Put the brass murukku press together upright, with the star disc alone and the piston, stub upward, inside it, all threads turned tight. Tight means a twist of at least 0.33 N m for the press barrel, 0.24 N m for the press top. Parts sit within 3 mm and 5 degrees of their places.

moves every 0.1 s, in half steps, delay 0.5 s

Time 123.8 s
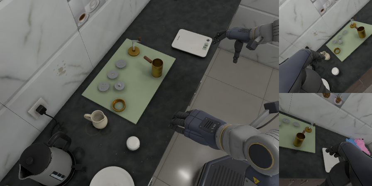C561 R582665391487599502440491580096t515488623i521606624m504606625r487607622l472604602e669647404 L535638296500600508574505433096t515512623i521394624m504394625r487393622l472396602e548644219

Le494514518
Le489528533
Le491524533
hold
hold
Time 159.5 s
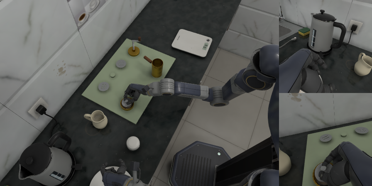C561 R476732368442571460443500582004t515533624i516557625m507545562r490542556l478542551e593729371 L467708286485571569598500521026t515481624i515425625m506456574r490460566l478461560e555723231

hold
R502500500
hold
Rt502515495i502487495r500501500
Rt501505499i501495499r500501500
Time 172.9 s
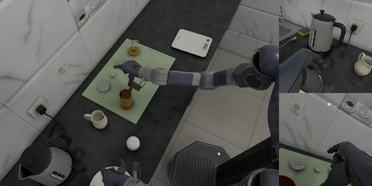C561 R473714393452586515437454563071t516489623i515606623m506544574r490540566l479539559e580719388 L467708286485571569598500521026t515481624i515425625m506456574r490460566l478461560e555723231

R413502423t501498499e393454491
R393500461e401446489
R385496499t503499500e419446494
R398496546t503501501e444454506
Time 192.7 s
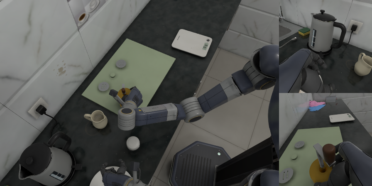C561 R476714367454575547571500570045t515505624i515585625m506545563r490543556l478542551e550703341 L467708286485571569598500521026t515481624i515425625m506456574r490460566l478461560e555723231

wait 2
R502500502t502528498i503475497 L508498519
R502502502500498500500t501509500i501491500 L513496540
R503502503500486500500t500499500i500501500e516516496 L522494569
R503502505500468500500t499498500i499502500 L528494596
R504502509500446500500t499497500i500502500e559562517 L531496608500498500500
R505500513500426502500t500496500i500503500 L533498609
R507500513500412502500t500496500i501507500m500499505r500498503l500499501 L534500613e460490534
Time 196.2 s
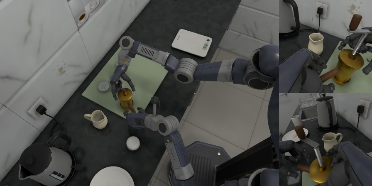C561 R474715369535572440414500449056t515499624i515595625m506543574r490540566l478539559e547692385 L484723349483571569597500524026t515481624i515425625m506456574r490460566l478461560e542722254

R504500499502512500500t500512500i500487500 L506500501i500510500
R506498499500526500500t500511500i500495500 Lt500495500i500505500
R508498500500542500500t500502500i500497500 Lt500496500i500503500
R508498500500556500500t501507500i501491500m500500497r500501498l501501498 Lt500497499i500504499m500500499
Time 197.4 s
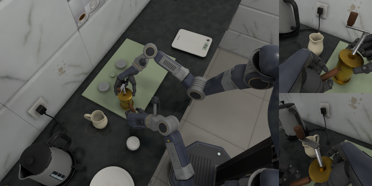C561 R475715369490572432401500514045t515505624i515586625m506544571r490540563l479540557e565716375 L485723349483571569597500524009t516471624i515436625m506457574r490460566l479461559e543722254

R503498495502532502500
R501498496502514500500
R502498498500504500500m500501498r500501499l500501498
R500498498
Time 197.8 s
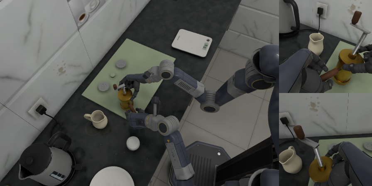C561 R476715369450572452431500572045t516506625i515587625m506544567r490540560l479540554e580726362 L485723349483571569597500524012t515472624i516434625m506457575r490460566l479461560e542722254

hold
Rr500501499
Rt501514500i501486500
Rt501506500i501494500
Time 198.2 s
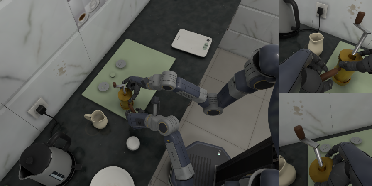C561 R476715369441572464448499585045t515505625i515586625m506544564r490541557l478541552e583727359 L485723349483571569597500524012t515472624i516434625m506457575r490460566l479461560e542722254

Rt500499500i500501500r500499501
R500498500500492500500t500498500i500502500
R500498500500480500500t500497500i500503500
R498500502502458498500t500497500i500503500
R495502507502434498500t500497500i500506500m500499504r500499502l500500502
R494500508500418500500m500500506r499501504l500499503
R491498506498410500500m500500506r500499505l501498506
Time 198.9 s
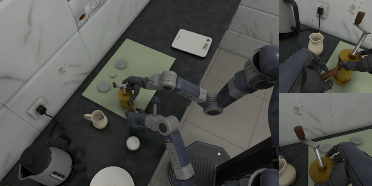C561 R476715368440572464447499585047t515504624i515587625m506545563r490542556l478542550e583727359 L485723349483571569597500524012t515472624i516434625m506456575r490460566l479461560e542722254

R491498504498408500500m500500506l500499503
R492496502500410500500m500499505r500500502
R494496499500418500500r500500502l500500502
R495496497500430500500m500500502r500500502
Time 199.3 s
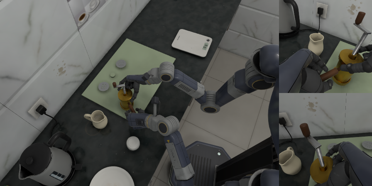C561 R475715368456573448424500565053t515500624i515592625m506544564r490541557l478542551e579726363 L485723349483571569597500524012t515472624i516434625m506456575r490460566l479461560e542722254

R495496497500440502500r500500502
R497496497500452502500r500500502l500500501
R499498496500468500500
R501500496500484500500l501500501
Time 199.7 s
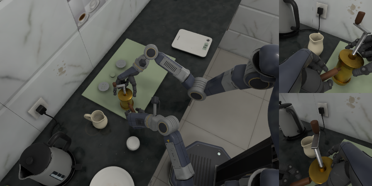C561 R474715369499572431400501502055t515500624i515595625m506544572r490540562l478540555e563714376 L484723349483571569597500524012t515472624i516434625m506456575r490460566l479461560e542722254

Rl501499502
Rl501499501
hold
hold
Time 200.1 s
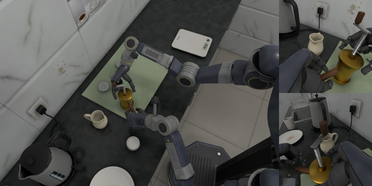C561 R474715369530572438410500456055t515500624i515595625m506544574r490540565l478540558e550696384 L485723349483571569597500524012t515472624i516434625m506456575r490460566l479461560e543722254

hold
hold
R504500499
hold
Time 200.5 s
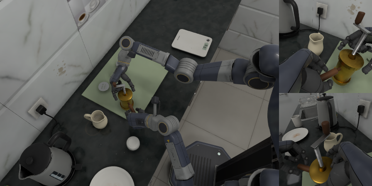C561 R474715369535572440414500449055t515500624i515595625m506544574r490540566l479539559e547692385 L485723349483571569597500524012t515472624i516434625m506456575r490460566l479461560e543722254

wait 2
Rt500508500i500491500
R503498497502502500500t500511500i500488500
R503498497502512500500t500511500i500488500
R506498499500524500500t501501500i501498500
R508500500500542500500t502507501i501493501m500500498r500500498l500500498
R510500500500556500500t502513500i501487500m500500497r500500497
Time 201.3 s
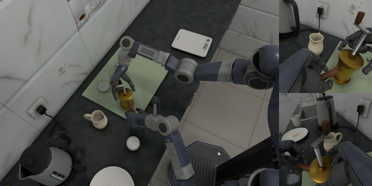C561 R474715369535572440414500450055t515500624i515595625m506544574r490540566l479539559e547693385 L485723349483571569597500524012t515472624i516434625m506456575r490460566l479461560e543722254

R512498499500566500500t501515500m500500497r500500497l501500497
R512500497500576500500i501486499m500500497r500500497
R513500495500584500500t502515499m500500497r500500497l501501498
R513500493500590500500m500500497r500500497l500500498
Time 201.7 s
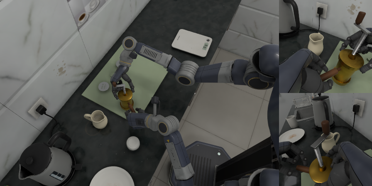C561 R474715369529573438409500458046t514505624i515588625m506544574r490540566l479539559e551698384 L484723349483571569597500524012t515472624i516434625m506456575r490460566l479461560e543722254

R512500491500590502500m500500497r500500497l500500498
R510500490500584502500
R508498490500572500500t501514500i500485500m500500497r500501498l500501498
R504498491500552500500
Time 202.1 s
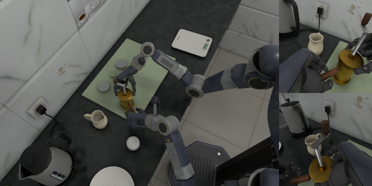C561 R475715369496573432400500507045t514505625i515587625m506544571r490540562l479539556e565716375 L485723349483571569597500524012t515472624i516434625m506456575r490460566l479461560e543722254

R501498494500532502500m500500497r499501498l500501498
hold
hold
Rt502512500i501488500m500501499r500501499l500501500
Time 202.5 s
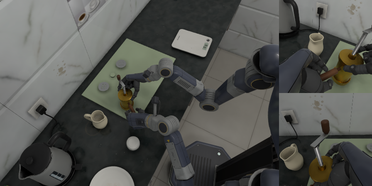C561 R476715369453572449426500568045t515506624i515587625m506544567r491540559l479539554e581726363 L485723349483571569597500524012t515472624i516434625m506456575r490460566l479461560e542722254

Rt501505500i500495500m500501500r500501500
R500498500500488498500t500499500i500501500m500500501r500500501l500499500
R498498500500472498500t500498500i500502500m500499501l500499500
R497500503500450500500t500497500i501503500r500499500
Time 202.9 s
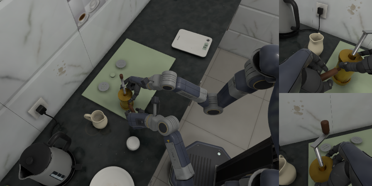C561 R476715368441572463447500585045t514506624i514587626m506544563r490541557l479541551e583727359 L485723349483571569597500524012t515472624i516434625m506456575r490460566l479461560e542722254

R495500507500430500500t500496500i500503500
R494498508500416500500i500504500m500500504r500500502l501499503
R491498506500410500500t501497500m500500506r500499504
R491496504500410502500i501502500m500500506
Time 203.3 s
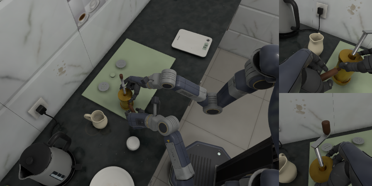C561 R476715368444572459441500581047t514504624i514589625m506544563r490541557l478541551e582727360 L485723349483571569597500524012t515472624i516434625m506456575r490460566l479461560e542722254

R492496500498412500500m500500506r500500506l500500505
R493496497498422500500r500501504
R493494497500432500500m500500503r500501503
R495496497500444500500r500500502
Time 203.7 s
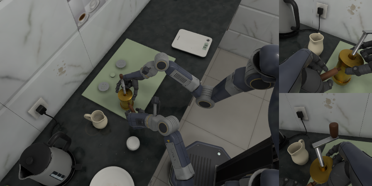C561 R475715368474573436408501538053t514500624i514593625m506543566r490541558l478540553e575724367 L485723349483571569597500524012t515472624i516434625m506456575r490460566l479461560e543722254

R499498496500458502500l501500501
R501500496502472502500
R502498498502488500500
hold
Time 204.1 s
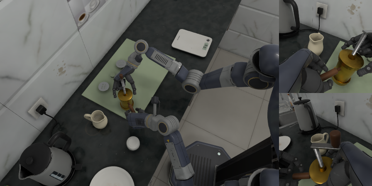C561 R474715368517572433403500476055t515499624i515594625m506543573r490540564l478539558e558709380 L484723349483571569597500524012t515472624i516434625m506456575r490460566l479461560e543722254

hold
Rt500503500i500498500
R503498497500504500500t500511500i500489500
R503500497500512500500t500512500i500488500
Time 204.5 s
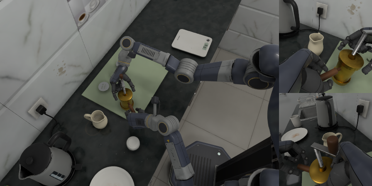C561 R474715368535572440414500450055t515499624i515594625m506543574r490540566l479539559e548693385 L484723349483571569597500524012t515472624i516434625m506456575r490460566l479461560e543722254

R504500501500524500500t500503500i500501500
R506498501500542500500t500505500i500498500m500500499r500500499
R510500500500558500500t501511500i501491500m500500497r500500497l500500497
R512500497500568500500t502514500i501487500
R512500497500578500500m500500497r500500497
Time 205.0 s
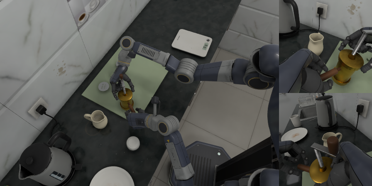C561 R474715368534572440412501452046t515504624i515588625m506543574r490540566l479539559e548693385 L485723349483571569597500524012t515472624i516434625m506456575r490460566l479461560e543722254

R511500495500586500500t501517499i500485499m500500497r500500497l501500498
R513500493500590500500m500500497r500500497l501501498 Li499500501
R510500492498590500500m500500497r500500497l500501498
R508500490500584500500m500500497r500500497l500500498
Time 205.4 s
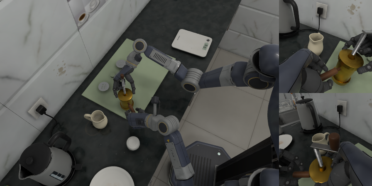C561 R474715369511572432401501485045t514505624i516587625m506543572r490540564l479540558e557707381 L485723350483571569597500524012t515472624i516434625m506456575r490460566l479461560e543722254

R506500490500570500500m500500497l500500498
R505498493500550502500m500500497r500501498l500501498 Li500501499
R503498495500530502500
Rt503516500m500501498r499501499l500501499
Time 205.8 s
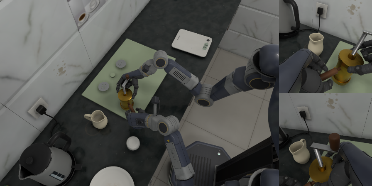C561 R475715369467572440413501549044t514506624i515587625m506543568r490540561l479540555e574723369 L485723349483571569597500524012t515472624i515433626m506457575r490460566l479461560e543722254

hold
Rm500501499r500501499
hold
Rt502509500i501492500
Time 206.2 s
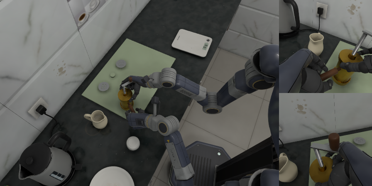C561 R476715368442572461444501583044t513506624i515587625m507544564r490541558l479541552e582727361 L484723349483571569597500524012t515472624i515434625m506457575r490460566l479461560e542722254

R500498498500502500500t500501500i500499500r500499500
R500498500500496500500t500499500i500501500
R500500500502484500500t500498500i500503500
R498500502502464500500t500497500i500504500
R495502505500440498500t500495500i500506500m500499503r500500502l500499501
R494500508500424500500t501496500m500499507r499501504
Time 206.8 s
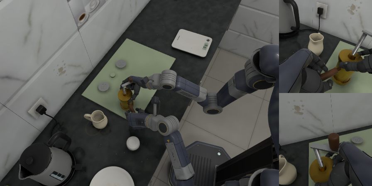C561 R476715368441572462446501584046t514506624i515587625m506545563r490542557l478542552e582727360 L485723349483571569597500524012t515472624i515434625m506456575r490460566l479461560e542722254

R493498506500414502500m500498507r500500504l500498505
R493498504500410502500i501500500m500500506l500500504
R490496502498410500500t501500500m500500505r500500502l500499503
R492496500498414500500r500500502l500500502
